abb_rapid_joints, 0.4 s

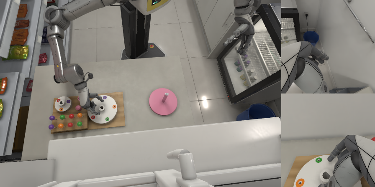R joints -43 65 30 92 -89 31 -150, 398 -673 74, 47 38 -80, 63 -78 0, 39, tips 12 13 134, 16 89 135, 6 47 80, -11 44 72. L joints 84 43 -51 99 -116 89 -40, 653 -11 340, 30 -69 -66, -60 -67 44, 104, tips 9 10 133, 25 -112 135, 6 -113 135, -11 -113 131. Torso joints 712. Base. Camera 727 -667 950, -27 24 -93, 63 78 2
T_ROB_R: MoveAbsJ [-42.5,64.5,30.5,92.4,-89.4,30.7,-149.6], vmax, fine, tool0;
T_ROB_R: g_MoveTo 38.9;
T_ROB_R: Set_thumb [12.4,12.9,133.9];
T_ROB_R: Set_index [16.0,88.7,135.1];
T_ROB_R: Set_middle [6.4,47.2,80.4];
T_ROB_R: Set_ring [-10.8,44.0,71.5];
T_ROB_L: MoveAbsJ [84.1,43.3,-50.7,99.3,-116.3,89.3,-39.8], vmax, fine, tool0;
T_ROB_L: g_MoveTo 103.7;
T_ROB_L: Set_thumb [8.8,9.9,133.1];
T_ROB_L: Set_index [24.9,-112.5,134.8];
T_ROB_L: Set_middle [6.5,-112.6,135.3];
T_ROB_L: Set_ring [-11.4,-113.2,131.3];
Set_torso [711.9];
Set_base [0.0,0.0,0.0];

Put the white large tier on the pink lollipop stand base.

T_ROB_R: MoveAbsJ [-40.9,63.3,28.3,91.2,-89.6,29.8,-151.3], vmax, fine, tool0;
T_ROB_R: g_MoveTo 30.5;
T_ROB_R: Set_thumb [13.4,18.4,133.9];
T_ROB_R: Set_index [16.0,83.3,135.1];
T_ROB_R: Set_middle [6.4,47.3,80.5];
T_ROB_R: Set_ring [-10.8,44.1,71.6];
Set_base [0.1,0.0,0.0];
